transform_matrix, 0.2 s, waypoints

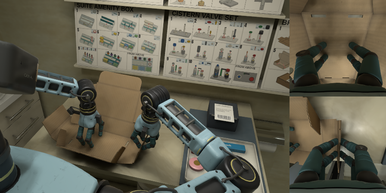R 483 -145 70, 12 18 -98, -8 -98 -19, 0, tips 19 -4 131, 19 9 131, -19 8 131, -19 -6 130. L 509 70 17, 0 0 -100, 99 -11 0, 52, tips 18 34 131, 19 -34 131, -19 -34 131, -19 34 131. Base. Camera -146 -289 690, 82 18 -55, 24 -97 2
right matrix: 0.989 -0.080 0.122 0.483 -0.102 -0.978 0.182 -0.145 0.105 -0.192 -0.976 0.070; gripper: 0.000; thumb: 0.019 -0.004 0.131; index: 0.019 0.009 0.131; middle: -0.019 0.008 0.131; ring: -0.019 -0.006 0.130
left matrix: 0.111 0.994 0.003 0.509 0.994 -0.111 -0.001 0.070 -0.001 0.003 -1.000 0.017; gripper: 0.052; thumb: 0.018 0.034 0.131; index: 0.019 -0.034 0.131; middle: -0.019 -0.034 0.131; ring: -0.019 0.034 0.131
base: 0.000 0.000 0.000

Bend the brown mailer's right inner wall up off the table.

right matrix: 0.990 -0.100 0.102 0.487 -0.101 -0.995 0.011 -0.123 0.101 -0.021 -0.995 0.091; thumb: 0.019 0.012 0.123; index: 0.019 -0.014 0.118; middle: -0.019 -0.015 0.118; ring: -0.019 0.014 0.119
left matrix: 0.112 0.994 0.003 0.509 0.994 -0.112 -0.001 0.071 -0.001 0.003 -1.000 0.008; gripper: 0.057; thumb: 0.018 0.035 0.131; index: 0.019 -0.037 0.132; middle: -0.019 -0.032 0.131; ring: -0.019 0.036 0.132
